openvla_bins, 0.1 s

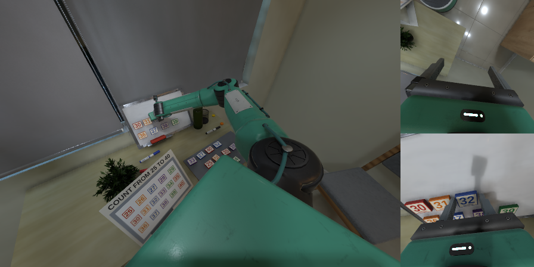R -300 -111 918, -41 9 91, 82 -41 41, 57. L -663 249 3, 0 70 71, -64 55 -54, 110. Base. Head -50 45. Camera 1483, 0 -70 -71

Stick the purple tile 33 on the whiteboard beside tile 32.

130 128 127 128 128 128 132 128 128 128 128 128 128 255 128 128 128 128 128
